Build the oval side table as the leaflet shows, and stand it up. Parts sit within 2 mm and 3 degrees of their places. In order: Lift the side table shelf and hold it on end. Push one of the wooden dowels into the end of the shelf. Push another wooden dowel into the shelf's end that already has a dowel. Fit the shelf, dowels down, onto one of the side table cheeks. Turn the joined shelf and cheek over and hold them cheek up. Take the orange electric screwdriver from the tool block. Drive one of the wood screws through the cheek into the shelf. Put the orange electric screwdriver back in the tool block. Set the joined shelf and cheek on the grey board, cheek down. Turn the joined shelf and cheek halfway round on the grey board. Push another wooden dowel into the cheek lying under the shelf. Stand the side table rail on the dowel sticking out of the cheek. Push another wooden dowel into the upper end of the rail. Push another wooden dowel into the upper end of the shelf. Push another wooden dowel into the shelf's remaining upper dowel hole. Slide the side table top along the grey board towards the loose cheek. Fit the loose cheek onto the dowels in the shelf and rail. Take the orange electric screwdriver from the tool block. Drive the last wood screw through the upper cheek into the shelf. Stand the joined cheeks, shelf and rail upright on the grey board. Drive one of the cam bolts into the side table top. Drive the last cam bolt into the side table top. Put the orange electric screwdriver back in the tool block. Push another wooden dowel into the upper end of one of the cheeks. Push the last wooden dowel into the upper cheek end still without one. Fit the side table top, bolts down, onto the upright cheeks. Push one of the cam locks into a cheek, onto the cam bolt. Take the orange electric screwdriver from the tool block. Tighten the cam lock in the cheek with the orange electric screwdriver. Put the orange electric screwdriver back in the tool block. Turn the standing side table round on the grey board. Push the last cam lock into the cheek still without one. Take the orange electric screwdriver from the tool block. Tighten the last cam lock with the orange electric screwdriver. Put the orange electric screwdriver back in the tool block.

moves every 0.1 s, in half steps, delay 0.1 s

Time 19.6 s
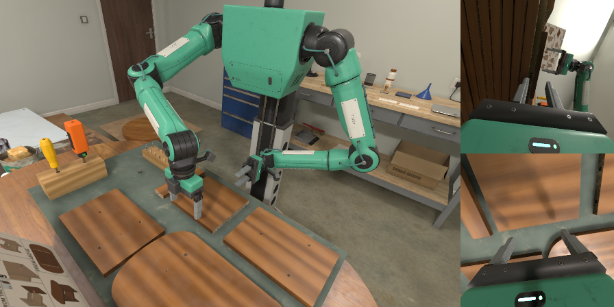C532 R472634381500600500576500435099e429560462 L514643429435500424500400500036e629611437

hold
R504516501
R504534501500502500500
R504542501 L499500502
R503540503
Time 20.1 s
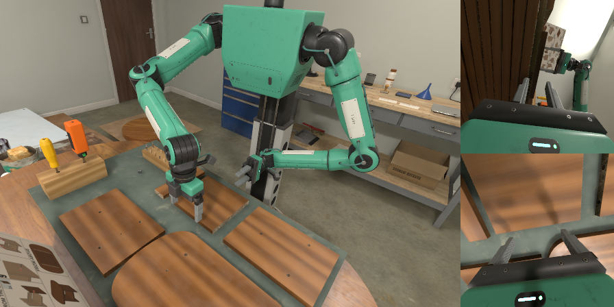C532 R473639381500600500576500435099e431563462 L514643429435500424500400500036e629611437

R509526511499500502500
R516510522
R524504531500500500500
R533502542
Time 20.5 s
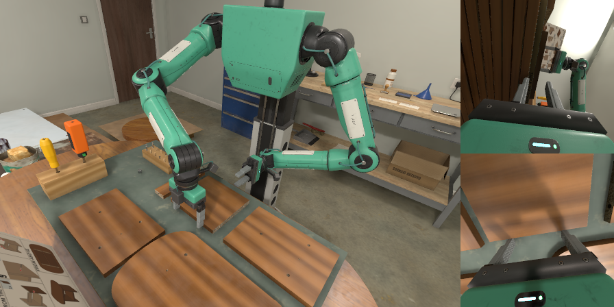C532 R476644384499600500576500435099e431565463 L514643429435500424500400500036e629611437

R544500554
R553500565
R558498569
R555498566
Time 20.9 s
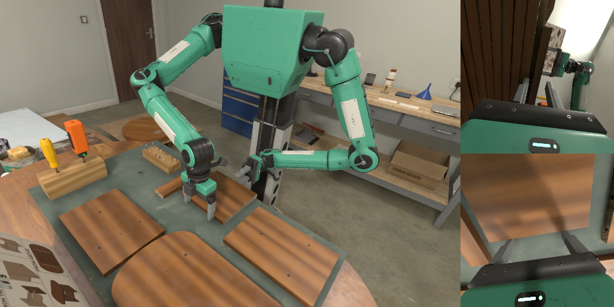C532 R485644394499600499576500435099e428567466 L514643429435500424500400500036e629611437

R547498557 L499498502
R539500548
R530500537
R524498531
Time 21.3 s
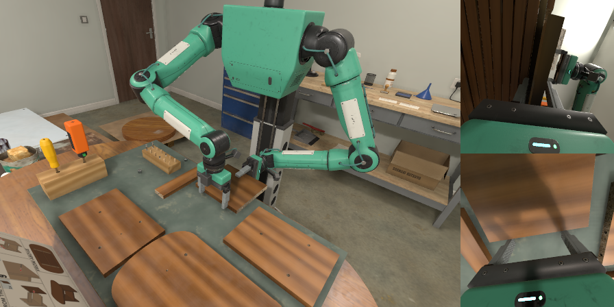C532 R495644406500600500576500435099e428569468 L514643429435500424500400500036e629611437

R515498519
hold
hold
L499498502500500500464
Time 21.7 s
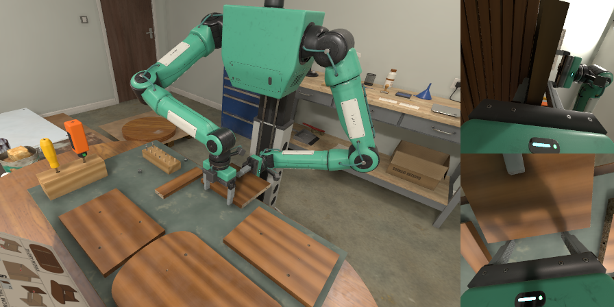C532 R497644408500600500576500435099e428569468 L514643429435500424500400500036e629611437

hold
hold
hold
hold
